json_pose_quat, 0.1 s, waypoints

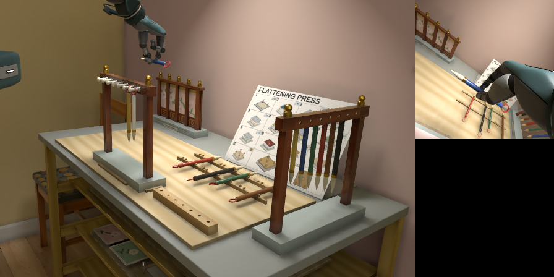R 428 425 358, 2 15 -99, 75 65 11, 0, tips 15 36 124, 16 57 126, 6 45 63. Base. Camera 706 -776 462, -8 96 -28, 99 10 5
{"arm": {"position": [0.428, 0.425, 0.358], "rotation": [0.021, -0.413, -0.907, -0.072], "gripper": 0.000, "thumb": [0.015, 0.036, 0.124], "index": [0.016, 0.057, 0.126], "middle": [0.006, 0.045, 0.063]}, "base": [0.000, 0.000, 0.000]}

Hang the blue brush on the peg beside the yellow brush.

{"arm": {"rotation": [0.020, -0.414, -0.907, -0.072], "thumb": [0.017, 0.048, 0.120], "index": [0.018, 0.045, 0.122]}, "base": [-0.050, 0.001, -0.056]}
